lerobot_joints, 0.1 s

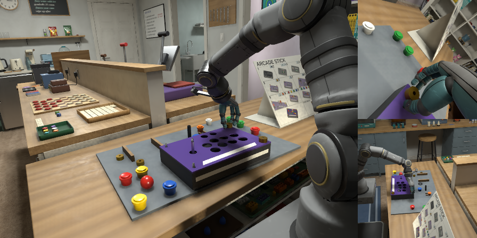R joints 35 24 33 100 -56 63 106, 502 -145 80, 0 0 -100, 14 -99 0, 30, tips 12 18 104, 20 61 106, 6 61 106. Torso joints 448. Base. Camera -64 377 358, 83 -47 -31, -51 -86 -6
{"j1.pos": 34.6, "j2.pos": 24.1, "j3.pos": 32.8, "j4.pos": 100.4, "j5.pos": -56.4, "j6.pos": 63.0, "j7.pos": 106.0, "grip.pos": 37, "thumb_x.pos": 12.4, "thumb_y.pos": 18.5, "thumb_z.pos": 104.2, "index_x.pos": 19.7, "index_y.pos": 60.7, "index_z.pos": 105.6, "middle_x.pos": 5.6, "middle_y.pos": 60.7, "middle_z.pos": 105.6, "t1.pos": 447.6, "forward.pos": 0.0, "left.pos": 0.0, "turn_left.pos": 0.0}

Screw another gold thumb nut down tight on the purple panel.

{"j1.pos": 46.0, "j2.pos": 14.7, "j3.pos": 36.4, "j4.pos": 113.1, "j5.pos": -56.3, "j6.pos": 35.9, "j7.pos": 78.7, "grip.pos": 36, "thumb_x.pos": 12.0, "thumb_y.pos": 18.5, "thumb_z.pos": 104.2, "index_x.pos": 19.7, "index_y.pos": 60.8, "index_z.pos": 105.6, "middle_x.pos": 5.6, "middle_y.pos": 60.8, "middle_z.pos": 105.6, "t1.pos": 447.6, "forward.pos": -0.1, "left.pos": 0.2, "turn_left.pos": 0.0}
